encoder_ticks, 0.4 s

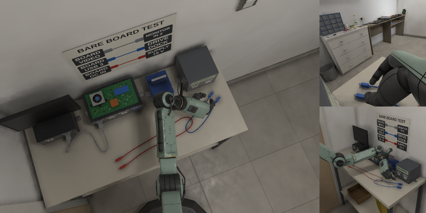R joints 12 36 62 -54 -96 141, 674 -342 70, 38 -56 -74, -82 -57 0, 10, tips 19 36 148, 21 76 150, 8 53 90, -13 48 80. Torso joints 626. Camera 354 -27 1418, 25 -7 -97, -28 -96 0
2190,2459,2755,1431,960,3651,10,19,36,148,21,76,150,8,53,90,-13,48,80,626

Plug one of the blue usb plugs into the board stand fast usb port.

2190,2458,2769,1430,952,3639,10,19,35,149,20,76,150,8,53,90,-13,48,80,605
